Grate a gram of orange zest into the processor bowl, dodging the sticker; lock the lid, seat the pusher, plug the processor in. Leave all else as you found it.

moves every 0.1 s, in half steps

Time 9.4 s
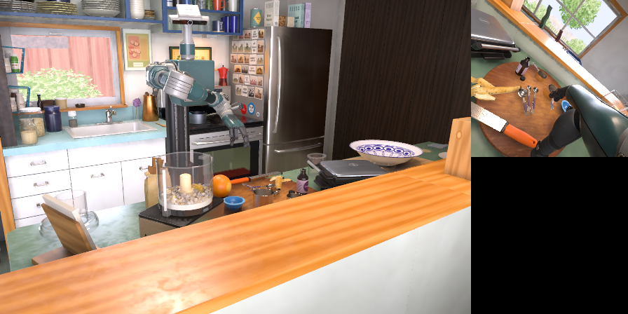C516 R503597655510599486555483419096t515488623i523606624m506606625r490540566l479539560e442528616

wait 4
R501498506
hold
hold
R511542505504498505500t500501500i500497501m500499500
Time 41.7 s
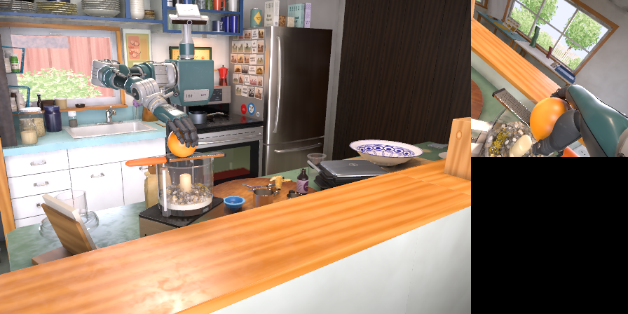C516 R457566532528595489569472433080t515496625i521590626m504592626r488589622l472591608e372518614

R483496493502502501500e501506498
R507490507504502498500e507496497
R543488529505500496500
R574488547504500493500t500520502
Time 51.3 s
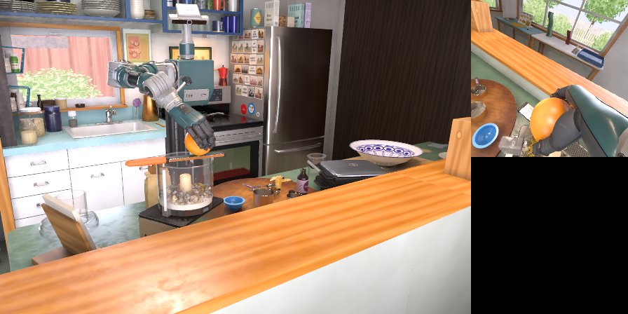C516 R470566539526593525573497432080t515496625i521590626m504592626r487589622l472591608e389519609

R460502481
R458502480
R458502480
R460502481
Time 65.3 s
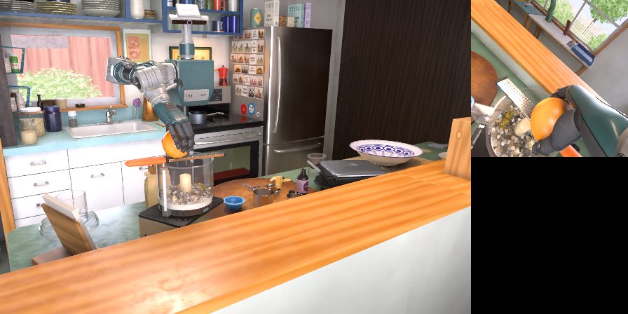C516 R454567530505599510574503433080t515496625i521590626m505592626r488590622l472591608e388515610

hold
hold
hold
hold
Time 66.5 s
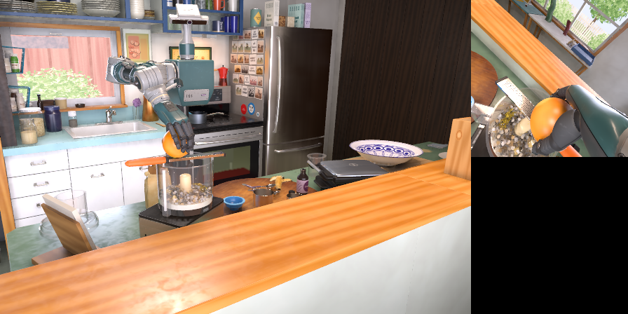C516 R454567530505599510574503433080t515496625i521590626m505592626r488590622l472591608e388515610

hold
hold
hold
hold
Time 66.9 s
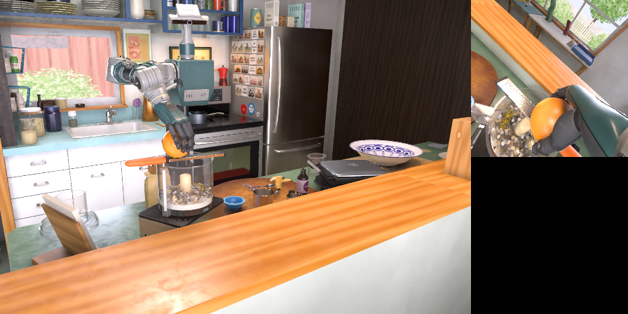C516 R454567530505599510574503433080t515496625i521590626m505592626r488590622l472591608e388515610

hold
hold
hold
hold
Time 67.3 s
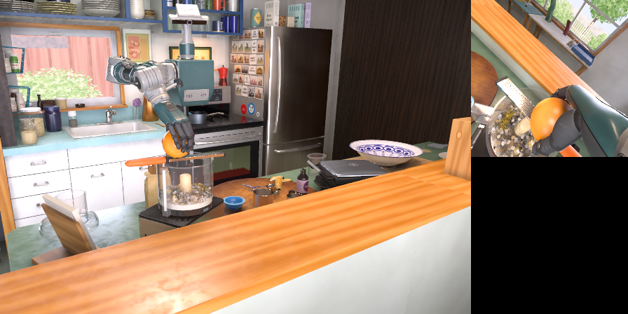C516 R454567530505599510574503433080t515496625i521590626m505592626r488590622l472591608e388515610

hold
hold
hold
hold
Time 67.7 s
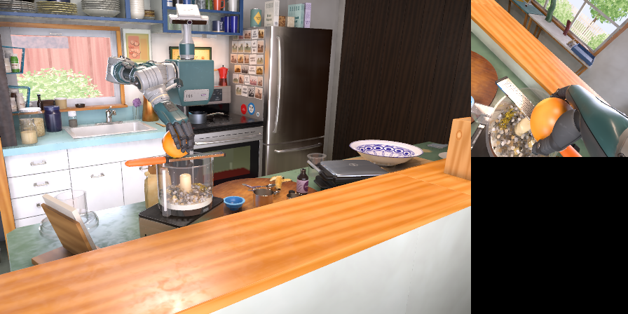C516 R454567530505599510574503433080t515496625i521590626m505592626r488590622l472591608e388515610

hold
hold
hold
hold
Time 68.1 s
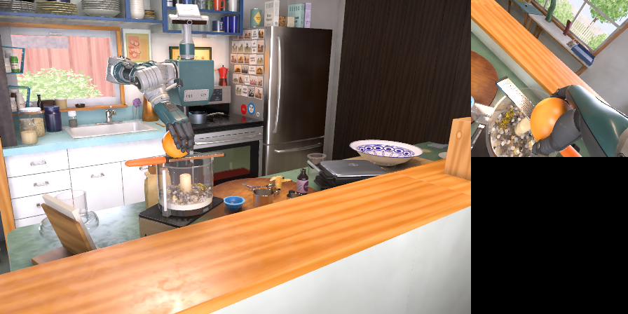C516 R454567530505599510574503433080t515496625i521590626m505592626r488590622l472591608e388515610

hold
hold
hold
hold
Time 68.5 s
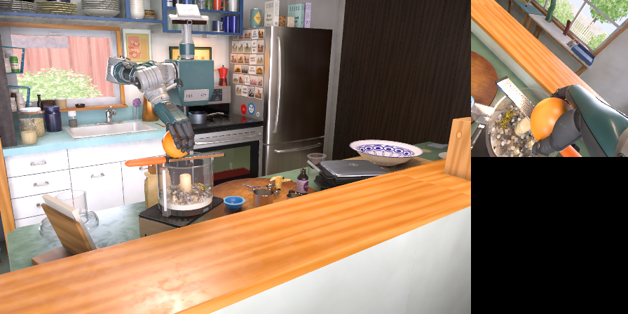C516 R454567530505599510574503433080t515496625i521590626m505592626r488590622l472591608e388515610

hold
hold
hold
hold
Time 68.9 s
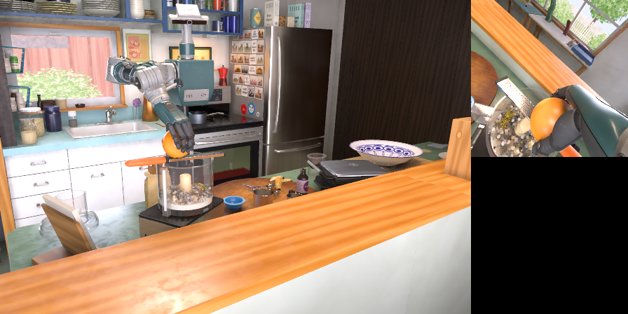C516 R454567530505599510574503433080t515496625i521590626m505592626r488590622l472591608e388515610

hold
hold
hold
hold
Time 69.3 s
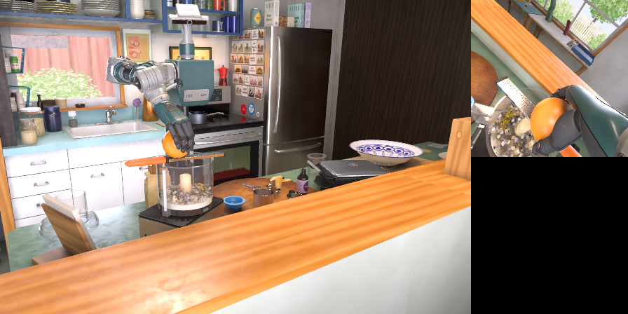C516 R454567530505599510574503433080t515496625i521590626m505592626r488590622l472591608e388515610

hold
Rt496520502i500486500r500496500
hold
hold
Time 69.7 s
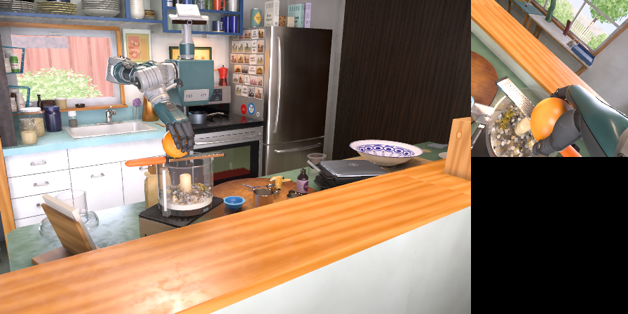C516 R454567530505599510574503433080t514496625i522590626m505593626r488590622l472591608e388515610

hold
hold
hold
hold
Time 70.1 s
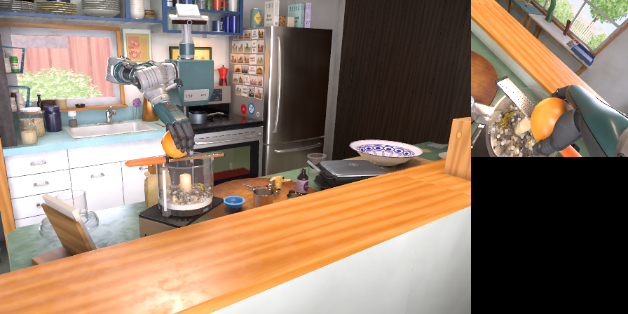C516 R454567530505599510574503433080t514496625i522590626m505593626r488590622l472591608e388515610

hold
hold
Rt499521502i498487500r501496500
hold
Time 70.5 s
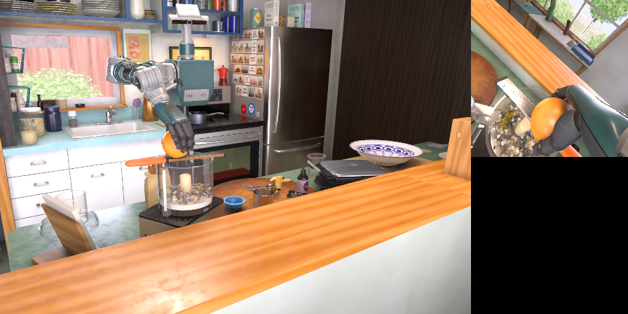C516 R454567530505599510574503433080t514496625i522590626m505593626r488590622l472591608e388515610

hold
hold
hold
hold
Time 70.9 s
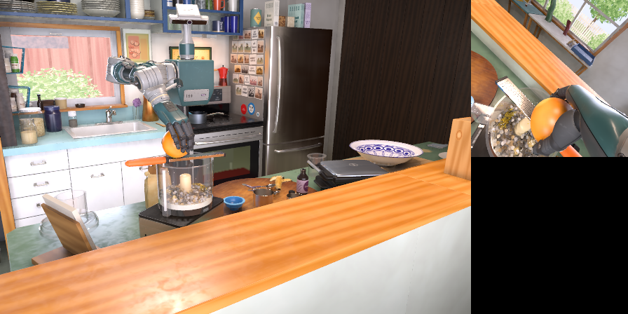C516 R454567530505599510574503433080t514496625i521590626m505592626r488590622l472591608e388515610

Rt500520502
hold
hold
hold
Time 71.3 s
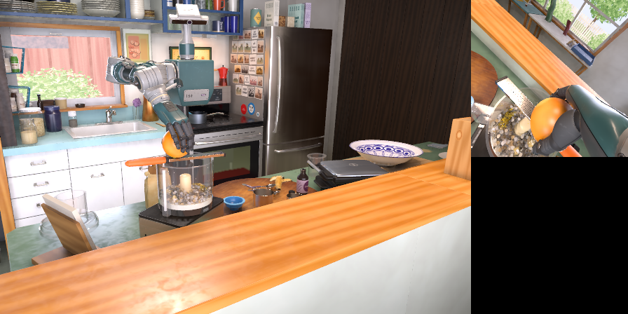C516 R454567530505599510574503433080t515496625i521590626m505592626r488590622l472591608e388515610

hold
hold
hold
hold
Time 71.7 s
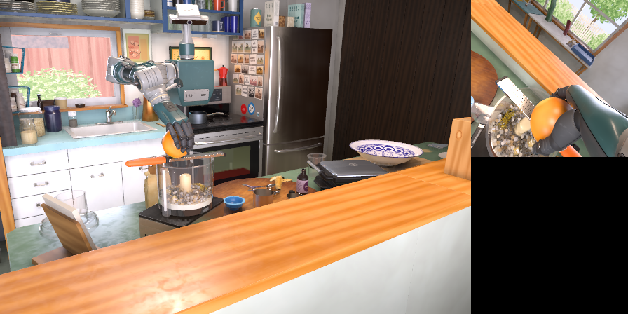C516 R454567530505599510574503433080t515496625i521590626m505592626r488590622l472591608e388515610

hold
hold
hold
hold
